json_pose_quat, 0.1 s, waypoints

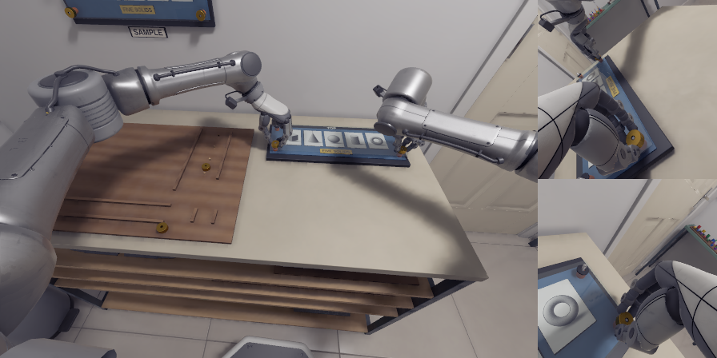R 716 -333 48, 0 1 -100, 42 -91 -1, 15, tips 16 36 133, 26 65 134, 7 70 135, -11 47 60. L 706 50 47, -1 -1 -100, 3 100 -1, 13, tips 16 -36 133, 26 -69 136, 7 -60 134, -11 -46 60. Base. Camera 136 8 510, 66 7 -75, 11 -99 0
{"right": {"position": [0.716, -0.333, 0.048], "rotation": [0.006, -0.977, -0.214, 0.000], "gripper": 0.015, "thumb": [0.016, 0.036, 0.133], "index": [0.026, 0.065, 0.134], "middle": [0.007, 0.070, 0.135], "ring": [-0.011, 0.047, 0.060]}, "left": {"position": [0.706, 0.050, 0.047], "rotation": [0.003, -0.015, -1.000, 0.005], "gripper": 0.013, "thumb": [0.016, -0.036, 0.133], "index": [0.026, -0.069, 0.136], "middle": [0.007, -0.060, 0.134], "ring": [-0.011, -0.046, 0.060]}, "base": [0.000, 0.000, 0.000]}

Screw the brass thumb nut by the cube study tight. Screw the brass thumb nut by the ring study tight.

{"right": {"position": [0.714, -0.333, 0.050], "rotation": [0.002, -0.998, -0.063, 0.004], "gripper": 0.001, "thumb": [0.016, 0.060, 0.124], "index": [0.024, 0.055, 0.130], "middle": [0.006, 0.054, 0.128]}, "left": {"position": [0.705, 0.050, 0.048], "rotation": [0.004, -0.009, -1.000, 0.003], "gripper": 0.001, "thumb": [0.015, -0.055, 0.126], "index": [0.023, -0.051, 0.130], "middle": [0.007, -0.059, 0.133], "ring": [-0.011, -0.045, 0.061]}}
